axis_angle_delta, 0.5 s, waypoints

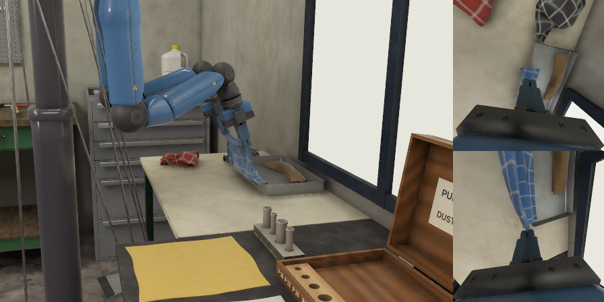R 450 -102 970, 36 0 -93, 93 0 36, 2. L 450 142 962, 36 0 -93, 93 0 36, 2. Base. Camera -31 -1522 1289, 27 93 -23, 96 -28 1

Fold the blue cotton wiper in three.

right position: -3.2 0.0 -4.5; rotation: -0.01 1.00 0.01 3.8; gripper: 0.0
left position: -3.3 0.0 -4.5; rotation: -0.02 1.00 -0.02 3.8; gripper: 0.0
base: 0.0 0.0 0.0
